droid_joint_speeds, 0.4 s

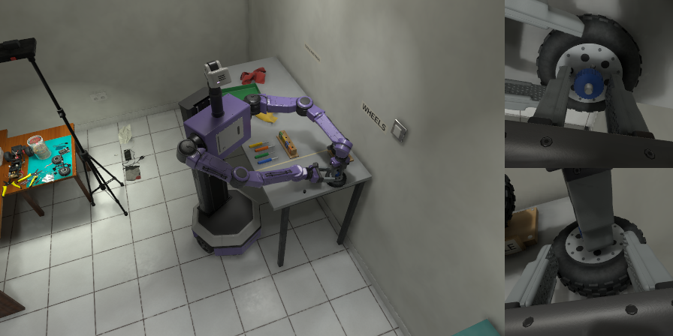R joints 68 -16 82 47 -12 15 83, 591 302 54, 58 77 -28, 80 -60 1, 70. L joints 92 43 80 64 65 98 145, 619 328 63, 0 0 -100, 44 90 0, 39. Torso joints 696. Base. Camera 1120 -900 1523, -45 48 -75, 74 67 -2

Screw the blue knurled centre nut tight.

[0.00, 0.00, 0.00, 0.00, 0.00, 0.00, 0.00, 0.26, 0.00, 0.00, -0.01, 0.01, -0.01, 0.00, 0.03, 0.59, 0.000, 0.000, 0.000, 0.000]
